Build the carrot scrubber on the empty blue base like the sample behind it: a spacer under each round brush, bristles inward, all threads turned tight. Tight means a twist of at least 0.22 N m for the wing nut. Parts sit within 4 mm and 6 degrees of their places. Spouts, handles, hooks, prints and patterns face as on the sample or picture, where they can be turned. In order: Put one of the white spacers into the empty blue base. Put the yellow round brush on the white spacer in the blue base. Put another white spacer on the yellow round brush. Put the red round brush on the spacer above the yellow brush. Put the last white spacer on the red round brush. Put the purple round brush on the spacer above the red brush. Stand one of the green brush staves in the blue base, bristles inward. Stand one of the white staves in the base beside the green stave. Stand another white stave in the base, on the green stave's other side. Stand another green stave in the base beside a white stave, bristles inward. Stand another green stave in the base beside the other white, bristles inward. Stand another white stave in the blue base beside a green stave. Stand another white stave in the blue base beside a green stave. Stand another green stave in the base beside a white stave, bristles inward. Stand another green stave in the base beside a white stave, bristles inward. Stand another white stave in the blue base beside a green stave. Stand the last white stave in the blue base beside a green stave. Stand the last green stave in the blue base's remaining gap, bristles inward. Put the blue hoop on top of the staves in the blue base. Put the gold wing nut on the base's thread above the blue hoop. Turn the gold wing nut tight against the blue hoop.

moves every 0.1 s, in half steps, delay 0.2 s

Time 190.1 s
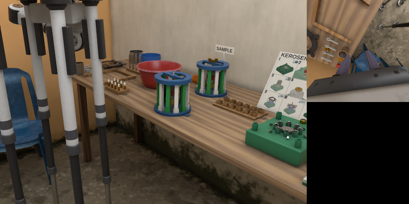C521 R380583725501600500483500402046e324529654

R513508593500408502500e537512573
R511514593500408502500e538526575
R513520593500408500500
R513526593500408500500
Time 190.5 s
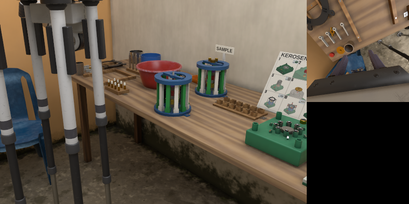C521 R382584742500600500541500409062e332527669

R513534593500408500500
R511550591498408502500
R511564589498410502500
R512582581500420502500
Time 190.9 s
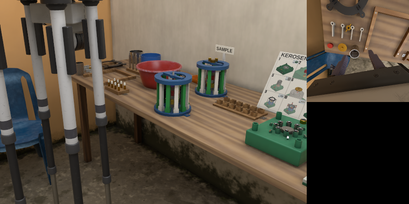C521 R384588764500600500592499460062e342531683

R511596567500432502500
R507610548502452500500
R505614530502470500500
R501602514502486500500
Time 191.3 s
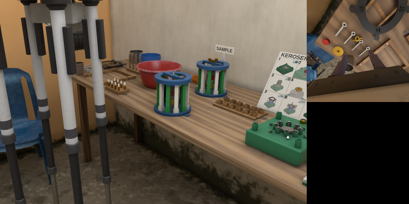C521 R386601779500600499599500511062e354539696

R502580504
R498546500
R500518500500500500500
hold
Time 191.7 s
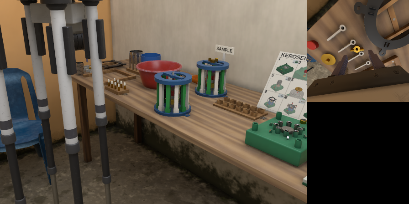C521 R387622785500600500595500530062e357550700

hold
R498520496500504500500
R495542494500508500500
R495554494500508500500
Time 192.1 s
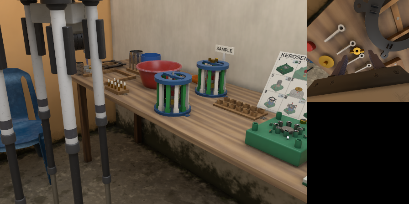C521 R387626785500600500595500530062e358551700

R498548498
R500530500
hold
hold
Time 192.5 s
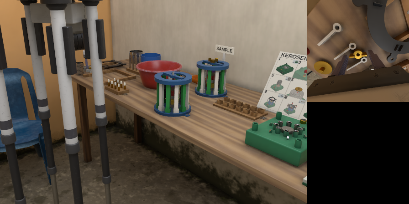C521 R386635784500600500597500526062e357556700

R500500500
R500500500500500500490
hold
hold
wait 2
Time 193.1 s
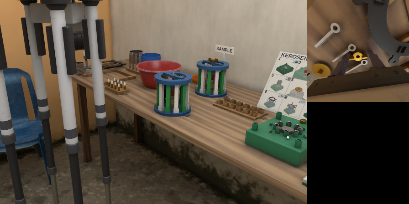C521 R386637784500600500597500526061e358557701

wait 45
R500500498500500500490
R500500498500500500490
R500500500500500500490
hold
hold
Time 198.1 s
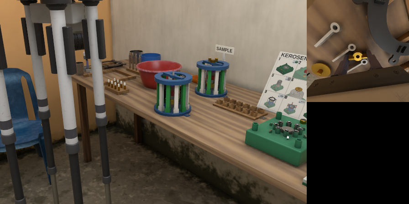C521 R386637784500600500597500526052e357557700

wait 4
R500468500
R500432500
R502398498500504500500
R505388491500510500500
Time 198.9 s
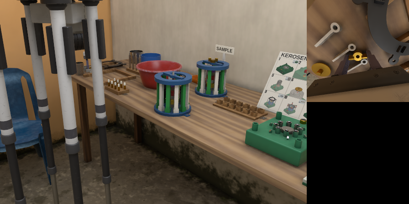C521 R386635784500600500597500526051e357556700

R513384485500514500500
R520388476500516500500
R530394463500518500500
R539402452500518500500
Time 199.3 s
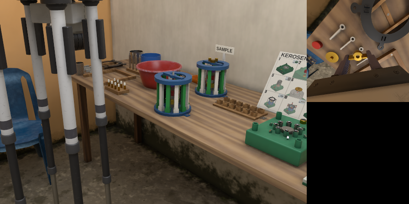C521 R388613782500600500598500520051e355544698

R550416439498518500500
R559430430500518500500
R566446421500516500500
R570458417500516500500e482490482
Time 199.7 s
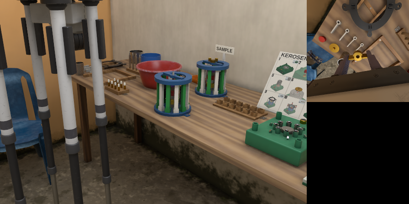C521 R396593773500600500600500508051e352532693

R572470414498514500500e485502487
R574482414498514498500
R576490412500514500500e496502496
R575496410500514500500e497518506
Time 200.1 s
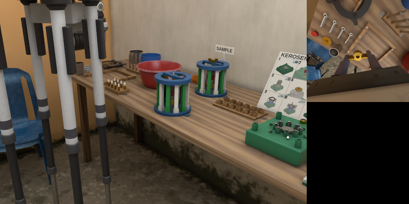C521 R408585758500600501600500497051e349527688

R575500410500512500500
R575500410498512498500
R575500408498512498500
R573498408500512500500
